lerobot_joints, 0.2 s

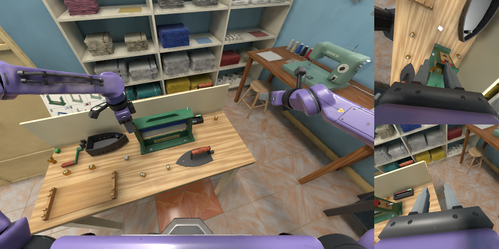R joints 135 79 48 115 51 49 30, 603 -349 325, 82 9 -57, 11 -99 0, 38. L joints 146 27 19 103 -22 -67 -17, 503 250 236, -1 0 -100, 89 46 -1, 37. Torso joints 833. Base. Head 0 50. Camera 126 0 704, 64 0 -77, 0 -100 0
{"right_j1.pos": 135.1, "right_j2.pos": 79.2, "right_j3.pos": 47.5, "right_j4.pos": 115.5, "right_j5.pos": 51.3, "right_j6.pos": 48.6, "right_j7.pos": 29.7, "right_grip.pos": 40, "left_j1.pos": 146.2, "left_j2.pos": 26.7, "left_j3.pos": 19.1, "left_j4.pos": 102.7, "left_j5.pos": -21.5, "left_j6.pos": -66.6, "left_j7.pos": -16.9, "left_grip.pos": 40, "t1.pos": 832.6, "forward.pos": 0.0, "left.pos": 0.0, "turn_left.pos": 0.0, "pan.pos": 0.0, "tilt.pos": 50.3}

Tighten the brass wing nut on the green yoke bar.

{"right_j1.pos": 135.2, "right_j2.pos": 79.4, "right_j3.pos": 47.5, "right_j4.pos": 115.5, "right_j5.pos": 51.4, "right_j6.pos": 48.6, "right_j7.pos": 29.6, "right_grip.pos": 40, "left_j1.pos": 145.1, "left_j2.pos": 24.3, "left_j3.pos": 19.6, "left_j4.pos": 101.6, "left_j5.pos": -20.5, "left_j6.pos": -64.9, "left_j7.pos": -13.8, "left_grip.pos": 40, "t1.pos": 832.5, "forward.pos": 0.0, "left.pos": 0.0, "turn_left.pos": 0.0, "pan.pos": 0.0, "tilt.pos": 50.3}
